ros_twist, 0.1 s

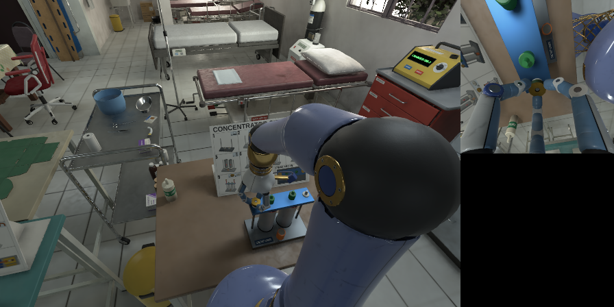R 374 -31 196, -1 0 -100, -69 72 0, 24, tips 0 -20 145, 17 11 145, -17 10 146. Base. Camera 20 133 761, 71 -16 -69, -23 -97 0

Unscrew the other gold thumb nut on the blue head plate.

twist: {linear: {x: 0.000, y: 0.000, z: 0.000}, angular: {x: 0.00, y: 0.01, z: 1.12}}
gripper: {position: 0.009}
thumb: {thumb_x: 0.000, thumb_y: -0.040, thumb_z: 0.013}
index: {index_x: 0.047, index_y: 0.036, index_z: 0.024}
middle: {middle_x: -0.043, middle_y: 0.027, middle_z: 0.022}
cmd_vel: {linear: {x: 0.000, y: 0.000}, angular: {z: 0.00}}
